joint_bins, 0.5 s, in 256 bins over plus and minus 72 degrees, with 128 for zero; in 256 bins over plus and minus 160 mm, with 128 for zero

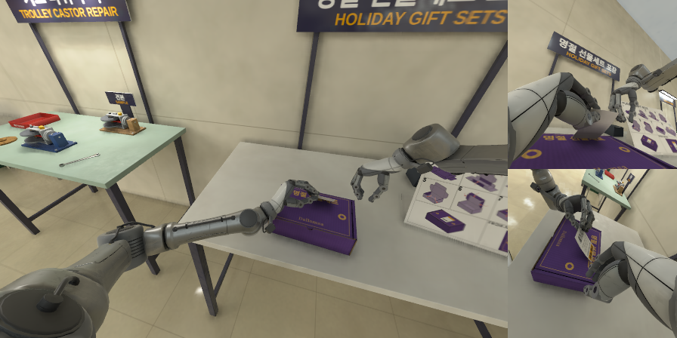R joints 100 39 -130 58 -4 54 100, 733 -113 954, -12 -6 -99, 20 98 -8, 16, tips 16 34 134, 25 66 135, 6 67 135, -11 67 132. L joints 32 43 -47 111 110 22 -22, 672 46 954, 46 -86 -21, -63 -15 -77, 0, tips 17 -43 134, 25 -57 135, 7 -54 135, -11 -55 131. Torso joints 687. Base. Head 23 34. Camera 138 35 1403, 76 32 -57, 39 -92 0

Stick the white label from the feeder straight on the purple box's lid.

128 128 128 128 128 128 128 41 128 128 128 128 128 128 128 128 128 128 128 128 135 135 118 131 157 133 119 0 128 128 128 128 128 128 128 128 128 128 128 128 128 128 128 128 128 128
